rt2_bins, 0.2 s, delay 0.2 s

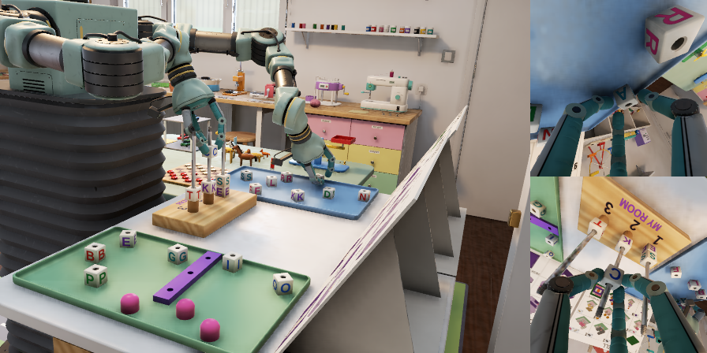R 437 -47 162, 49 -2 -87, 2 100 -1, 20, tips 0 -32 148, 10 6 148, -10 6 147. L 590 300 33, 26 54 -80, -90 43 0, 33, tips 0 40 147, 14 -9 147, -14 -9 147. Base. Camera 959 -946 395, -38 88 -28, 91 41 5

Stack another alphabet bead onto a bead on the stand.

0 128 128 121 128 128 128 245 128 128 128 128 128 128 128 128 128 128 128 128 128 128 128 195 128 128 128 128 128 128 128 128 128 128 128 128
